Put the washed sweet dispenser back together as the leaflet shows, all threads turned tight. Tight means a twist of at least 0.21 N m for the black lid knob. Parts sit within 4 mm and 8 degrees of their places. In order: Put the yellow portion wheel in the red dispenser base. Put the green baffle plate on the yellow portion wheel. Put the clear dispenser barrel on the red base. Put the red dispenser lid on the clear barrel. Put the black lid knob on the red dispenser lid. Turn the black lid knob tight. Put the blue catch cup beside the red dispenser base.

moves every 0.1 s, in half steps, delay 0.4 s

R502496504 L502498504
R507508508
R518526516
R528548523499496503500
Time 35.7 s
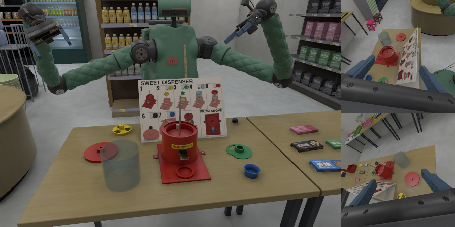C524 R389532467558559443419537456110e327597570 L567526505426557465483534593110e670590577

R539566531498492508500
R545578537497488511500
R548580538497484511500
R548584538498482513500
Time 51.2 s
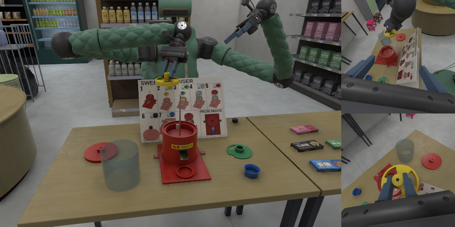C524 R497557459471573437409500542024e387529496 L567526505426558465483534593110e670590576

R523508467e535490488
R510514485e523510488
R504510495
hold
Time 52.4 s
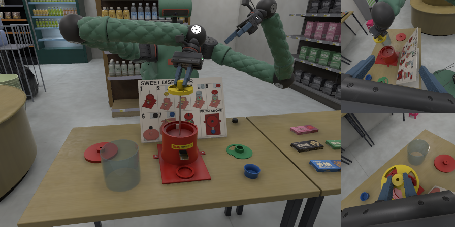C524 R509560442471573437409500541024e400513495 L568526506426557465483534593110e670590576

R499506503
R499506503
R499506503
hold
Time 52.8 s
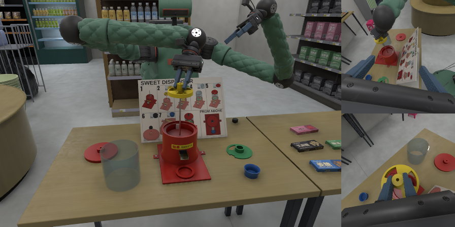C524 R509563442471573438409500542024e400514494 L568526505426557465483534593110e670590576

hold
R497500499
R497498499
R499498498
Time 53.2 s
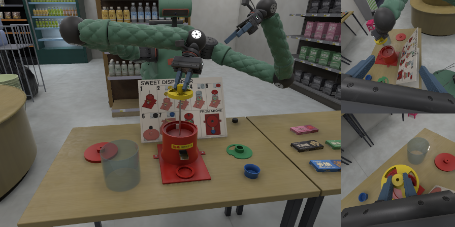C524 R509564442471572437409500542024e400515494 L568526506426557465483534593110e670590576

R501496502
R502496504
R501496506
R499498507
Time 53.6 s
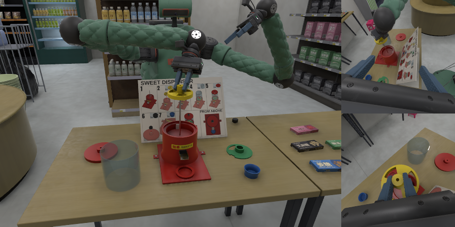C524 R509565442471573438409500542024e400515494 L568526505426557465483534593110e670590576

R497498506
R495498503
hold
R498500501
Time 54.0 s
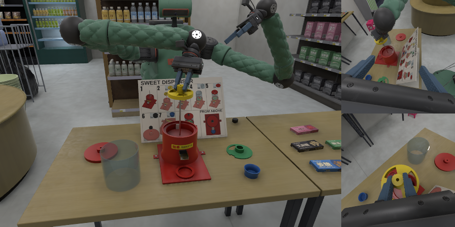C524 R509565442471572437409500542024e400515494 L568526505426557465483534593110e670590576

hold
R501500502
hold
hold
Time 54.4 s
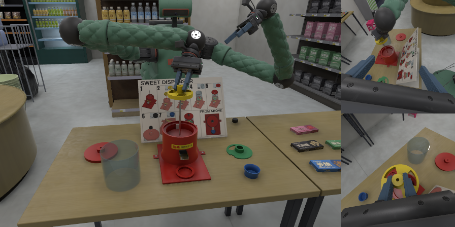C524 R509565442471573437409500542024e399515494 L568526506426557465483534593110e670590576

hold
R499514503
R499534503e510518490
R498558501e511526487
R498574501e512536484
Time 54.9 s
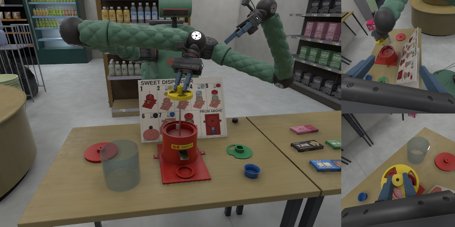C524 R509565442471573438409500542024e400515494 L568526505426557465483534593110e670590576

R499590503e513546482
R499594503e515550481
R499586503e516548482
R499578503e516542484
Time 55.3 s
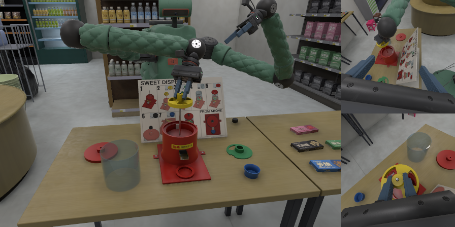C524 R509575442471573438409500542024e400518493 L568526505426557465483534593110e670590576

R499564503
R499550503
R499536503
R499522503
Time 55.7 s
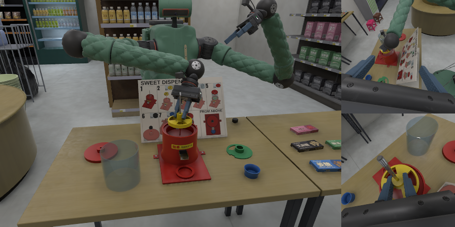C524 R509598442471573438409500542023e402529489 L568526505426557465483534593110e670590576

R499510503
R499504503
hold
hold
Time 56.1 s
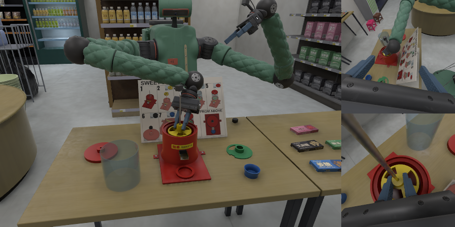C524 R509607442471573438409500542023e403534488 L568526505426557465483534593110e670590576

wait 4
R496498502
hold
hold
R499496503
hold
hold
hold
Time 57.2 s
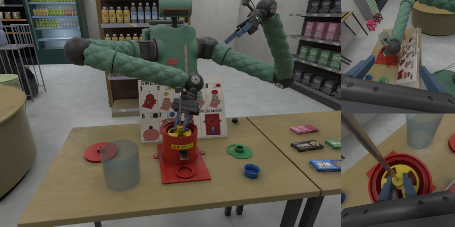C524 R509608442471573438409500542023e403534488 L568526505426557465483534593110e670590576

hold
hold
hold
hold
R499496503500500500518
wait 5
R506480515
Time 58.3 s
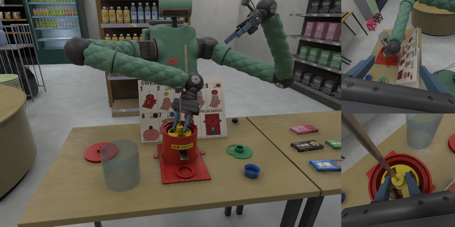C524 R509608442471573438409500542041e403534488 L568526505426557465483534593110e670590576

R513462532
R521446543
R528442548500498500500
R543452538500490500500e535476493
R554466523500482500536e536480492
R559478512500472500500e530492493
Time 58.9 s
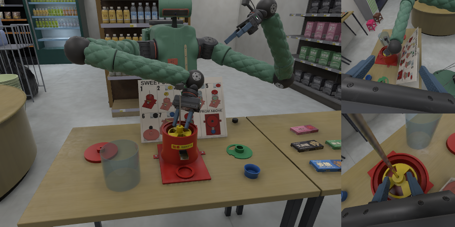C524 R511603447471573438409500542041e404531488 L568526505426557465483534593110e670590576

R555490504500466500500e519500494
R549494498500464500500
R549498498500462500500
R551504497499462498500
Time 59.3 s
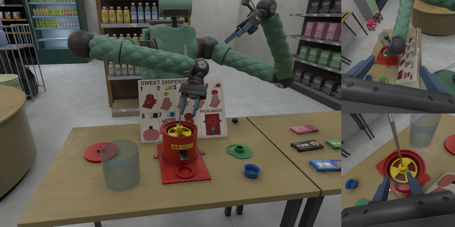C524 R519594453476573436406500535042e409527487 L568526506426557465483534593110e670590576

R551508497499462498500
R548510497499462498500e507512496
R547514499500462500500
R546516500500462500500
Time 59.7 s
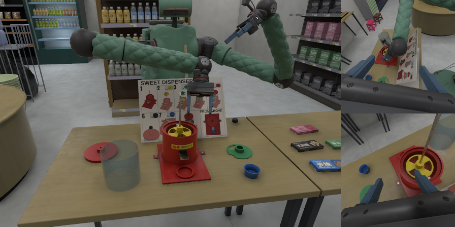C524 R533593453496573431400499505077e412527487 L568526506426557465483534593110e670590576

R546520500499460498500
R543522500499462498500
R539524501500462500500e506522494
R539526501500462500500e506518494
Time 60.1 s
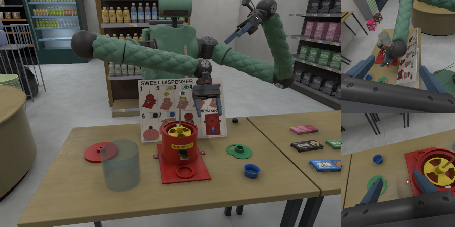C524 R542596452513572432402500481077e412528486 L568526505426557465483534593110e670590576

R540528503499462498500e508524493
R536528503501464497500e506524494
R536530503502462499500e508524493
R533530503500462500500e512518493
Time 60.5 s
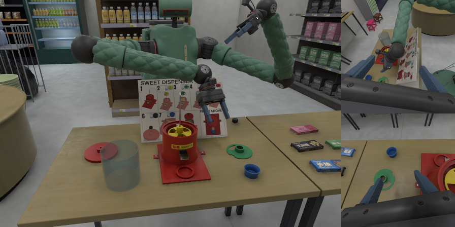C524 R552601452532572439412499453077e412532486 L568526505426557465483534593110e670590576

R533530503499462498500e517512493
R532532505499462498500
R531532503500464500500
R530538500500470500500
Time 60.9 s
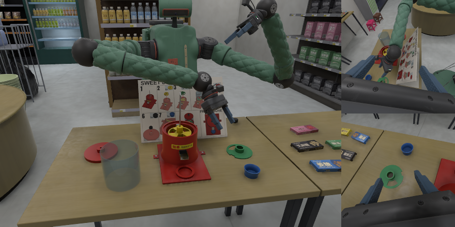C524 R561608453548573451429500430077e412535485 L568526505426557465483534593110e670590576

R531542499500476500500e543516488
R524538498500488500500e542516489
R515530499499496498500e534518491
R507514501e519516494
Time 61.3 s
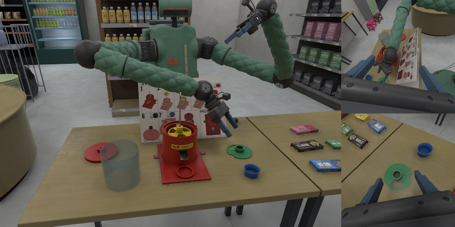C524 R569617453561572468454500411077e417537483 L568526506426557465483534593110e670590576

R500502500500500500500e512512496
Re510506497
hold
R501498502
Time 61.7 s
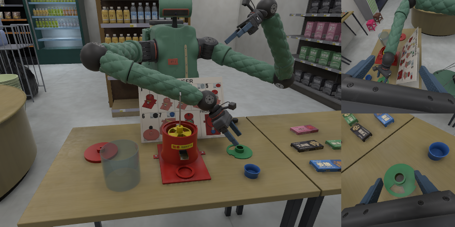C524 R574625452564572473461500408077e421539482 L568526505426557465483534593110e670590576

R508508498
R514520497500500500476
R514532497
R510534497e526528493
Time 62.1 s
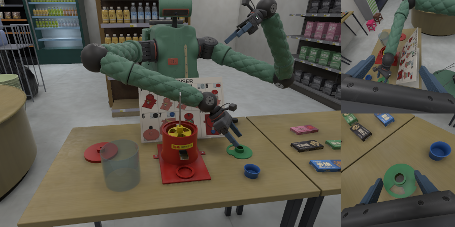C524 R574626452564572473461500408077e422540482 L568526506426557465483534593110e670590576

R504528498e524526494
R501520502e516520496
R499508503e514512497
R497502504e508508498
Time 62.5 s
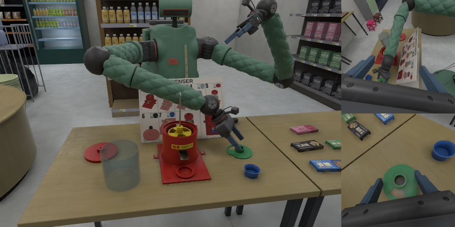C524 R577631451564572473461500408065e426545481 L568526505426557465483534593110e670590576

Re512504498
R497498504502500499475
hold
R498496501
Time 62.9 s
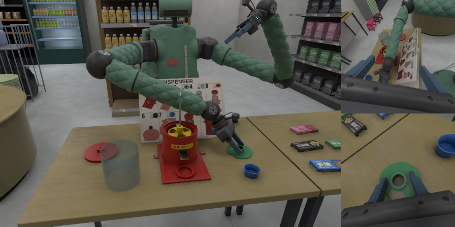C524 R578635450564572473461500408053e426547480 L568526506426557465483534593110e670590576

hold
hold
hold
R498474501
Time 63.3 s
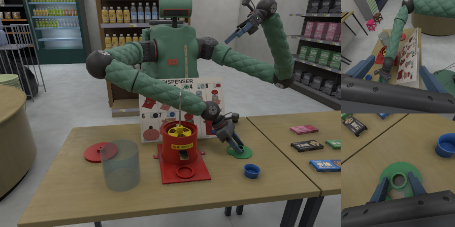C524 R578635451564572474461501408037e426547480 L568526505426557465483534593110e670590576

R496450500
R487424493498506501500e496458505
R481412485498512501500e492454507
R474400478500522500500e489454508
R469402476500530500500e482460510
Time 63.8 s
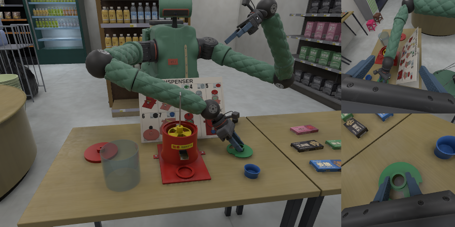C524 R578632450564572473461501408037e426546481 L568526505426557465483534593110e670590576

R469410476500534500500e489464508
R472416474500534500500e501468506
R472416474500536500500e506466506
R472418477500538500500e506466506
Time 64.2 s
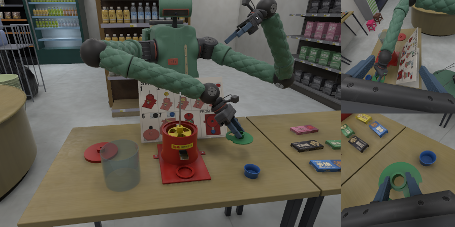C524 R573613446560572465450500414037e421535483 L568526506426557465483534593110e670590576

R470418478500536500500e510466506
R469418476500536500500e513464507
R468418474500538500500e517462507
R468416474498538501500e520462507
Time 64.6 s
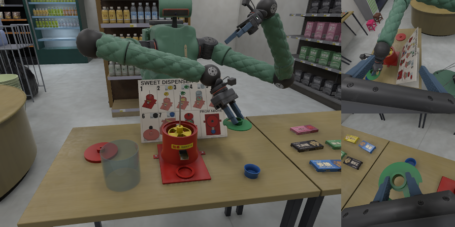C524 R566592440547572449426501433037e418524486 L568526505426557465483534593110e670590576

R468420479498536501500e522464506
R466422480500536500500e523462508
R462418480500538500500
R458422482500536500500
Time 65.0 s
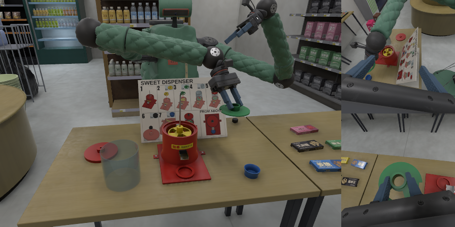C524 R560577434533572439412501453037e418516488 L568526505426557465483534593110e670590576

R453422485500536500500
R449426489500536500500
R441434496498536501500e509468513
R434440504498536501500e501468515
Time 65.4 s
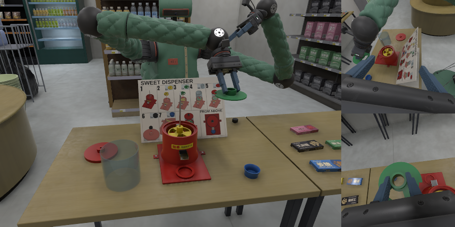C524 R552558429513572432402501482037e421504491 L568526506426557465483534593110e670590576

R431458515500536500500e492480511
R426480524500534500500
R422502533501534502500
R423518539501536502500
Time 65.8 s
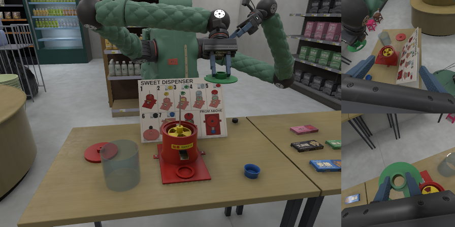C524 R539544428494572431400501510037e419496496 L568526505426557465483534593110e670590576

R427532542500538500500
R433542541500538500500e491514496
R441554539500538500500e500518491
R454564532502536499500e510522485
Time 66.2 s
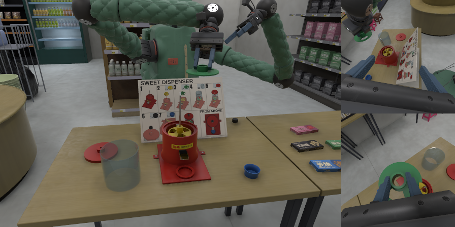C524 R525543433478572434405501532037e415494498 L568526506426557465483534593110e670590576

R468574522503536501500e532506487
R481582515501536502500e550506482
R493586508500534500500e553528471
R496596505500534500500e551548463
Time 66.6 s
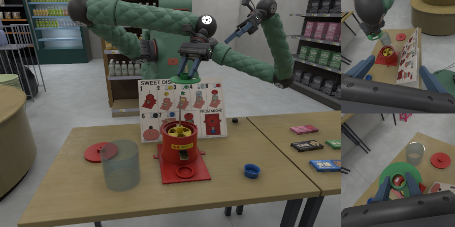C524 R512553441461572442418501557037e410496498 L568526506426557465483534593110e670590576

R497600504500526500500e546556464
R497596504499518498500e535556468
R497580504499510498500e529550473
R499564503e523544479
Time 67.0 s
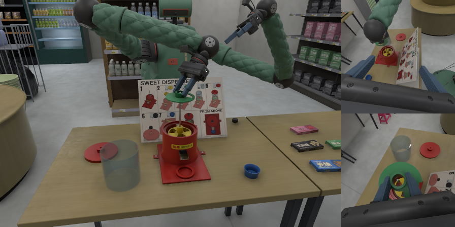C524 R508572443447572455436500577037e416498496 L568526506426557465483534593110e670590576

R498548501e518536483
R498532501
R498514501
hold
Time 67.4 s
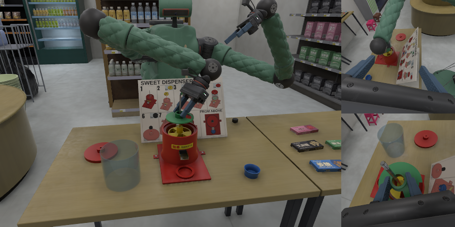C524 R508592443442572462446501584037e423508490 L568526505426557465483534593110e670589576

hold
hold
R499500503
R499504503
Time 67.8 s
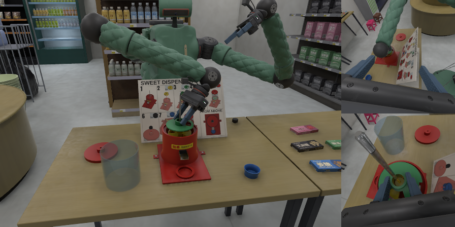C524 R508598443442572462446501584037e424512488 L568526506426557465483534593110e670590576

R498506501
R498508501
R498508501
R498508501
R499506503
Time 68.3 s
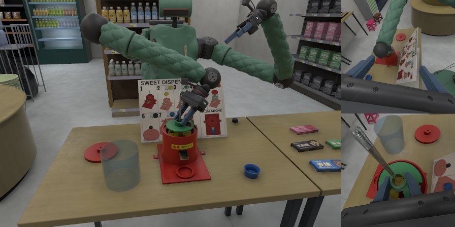C524 R508599443442572462446501584037e424512488 L568526506426557465483534593110e670590576

R499506503
R498506501
R496508502
R497508504
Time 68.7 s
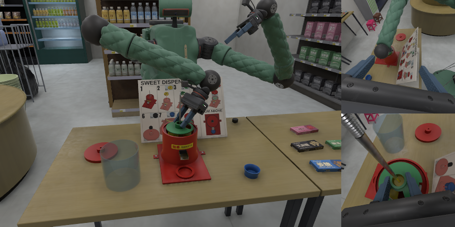C524 R508602443442572462446501584037e425514487 L568526505426557465483534593110e670590576

R499508503
R498508501
R498508501
R498506501
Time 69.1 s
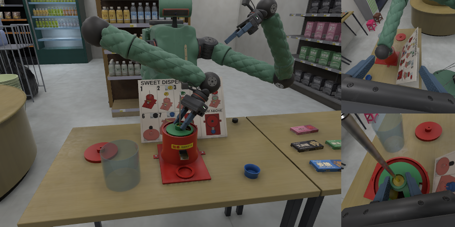C524 R508604443442572462446501584037e425515487 L568526506426557465483534593110e670590576

R499504503
hold
hold
hold
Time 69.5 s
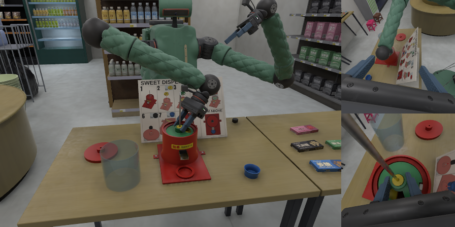C524 R508606443442572462446501584037e425516486 L568526506426557465483534593110e670590576

R498500501500500500515
hold
hold
R498496501
hold
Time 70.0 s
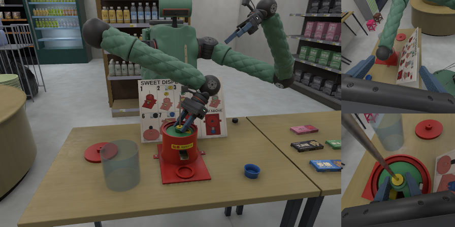C524 R508607444442572462446501584037e426517486 L568526506426557465483534593110e670590576

hold
hold
hold
R512480509
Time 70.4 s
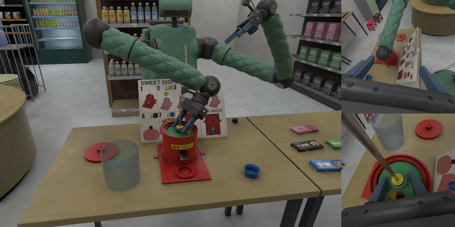C524 R508607443442572462446501584052e426517486 L568526505426557465483534593110e670590576

R527462520
R535448527e532480501
R533448532e531476503
R516452539
R496464543502498499504
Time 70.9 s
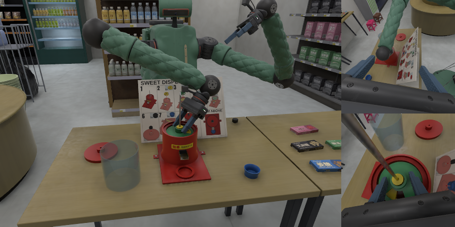C524 R510604444442572462446501584052e427515486 L568526505426557465483534593110e670590576

R470476550501496497500
R452486553501492497500
R441494543504490498500
R436498528504490498500e435502515
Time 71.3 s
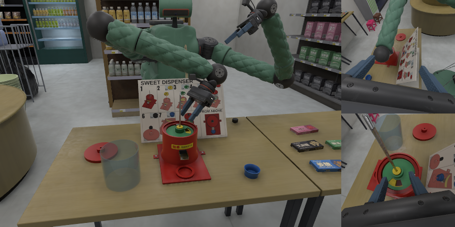C524 R516595451442572462446501584052e430510488 L568526506426557465483534593110e670590576

R426500502503488496500e422506520
R414498480503484496500e405514526
R408500464504484495500e399522532
R407500450505482497500e401524535
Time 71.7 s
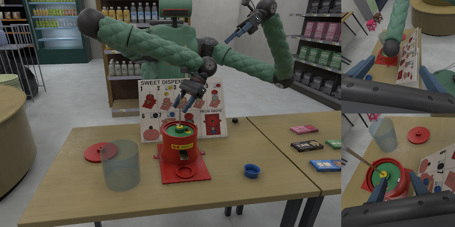C524 R505592462446573459440501580056e414507492 L568526506426557465483534593110e670590576

R414498442505482497500e412526534
R416498434503482496500e417528536
R421498434503482496500e429528534
R423500433504482498500e437536530
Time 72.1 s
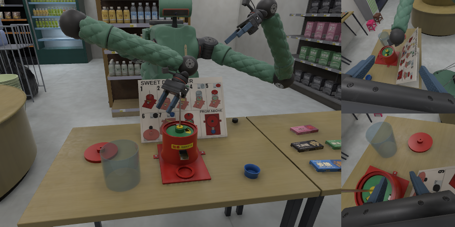C524 R489592457452576455432501574056e397509498 L568526506426557465483534593110e670590576

R423502430505482497500e433560527
R427504433504482495500e443562524
R424510432503482496500e454544525
R429512436502484499500e469526519
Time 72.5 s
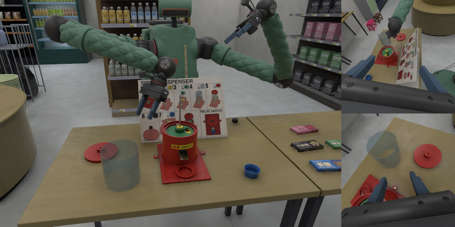C524 R469593441462579452422500562056e372516509 L567526505426557465483534593110e670590576

R441518446502490499500
R457522458500494500500
R472526470
R485522481
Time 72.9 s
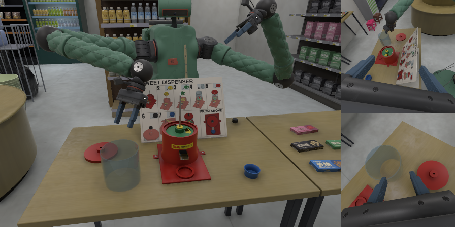C524 R454595427470581450415500552056e362525515 L567526505426558465483534593110e670590576

R493512492
hold
hold
hold
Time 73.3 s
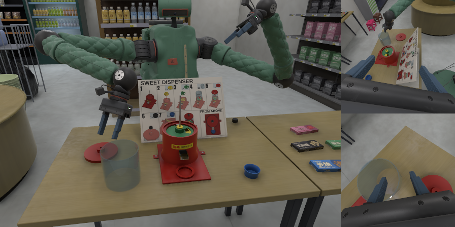C524 R443601416473582450412500547056e357530517 L567526505426558465483534593110e670590576

hold
hold
R504496503
hold
